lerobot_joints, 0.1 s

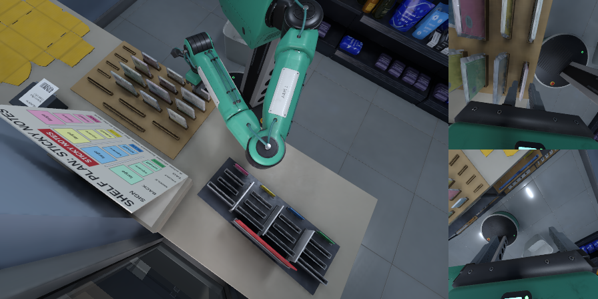R joints 153 82 -118 119 -65 115 -139, 378 -441 339, 0 1 -100, 0 -100 -1, 110. L joints 76 44 -83 138 81 -95 28, 367 144 71, -1 0 -100, -90 -43 0, 24. Torso joints 582. Base. Camera 591 595 795, -23 -24 -94, -86 51 8
{"right_j1.pos": 152.5, "right_j2.pos": 82.0, "right_j3.pos": -118.0, "right_j4.pos": 119.2, "right_j5.pos": -64.8, "right_j6.pos": 115.1, "right_j7.pos": -139.1, "right_grip.pos": 100, "left_j1.pos": 75.6, "left_j2.pos": 44.1, "left_j3.pos": -83.4, "left_j4.pos": 137.7, "left_j5.pos": 80.7, "left_j6.pos": -95.2, "left_j7.pos": 27.9, "left_grip.pos": 22, "t1.pos": 582.3, "forward.pos": 0.0, "left.pos": 0.0, "turn_left.pos": 0.0}

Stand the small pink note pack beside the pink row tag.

{"right_j1.pos": 152.6, "right_j2.pos": 82.0, "right_j3.pos": -118.0, "right_j4.pos": 119.3, "right_j5.pos": -64.8, "right_j6.pos": 115.1, "right_j7.pos": -139.1, "right_grip.pos": 100, "left_j1.pos": 73.9, "left_j2.pos": 44.3, "left_j3.pos": -84.8, "left_j4.pos": 137.4, "left_j5.pos": 77.9, "left_j6.pos": -94.3, "left_j7.pos": 27.5, "left_grip.pos": 22, "t1.pos": 582.3, "forward.pos": 0.0, "left.pos": 0.0, "turn_left.pos": 0.0}
